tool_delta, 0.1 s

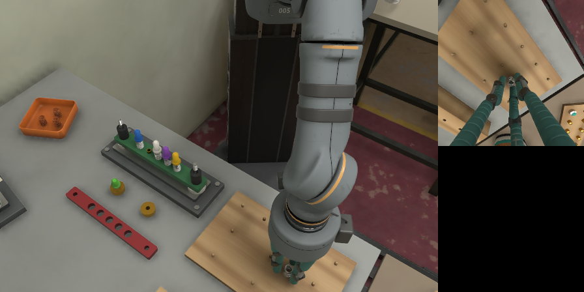R 126 701 291, 1 100 0, 59 -1 81, 25. Base. Camera 737, 0 77 64, 100 0 0

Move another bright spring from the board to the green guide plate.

R500500500500500500486 B500500500
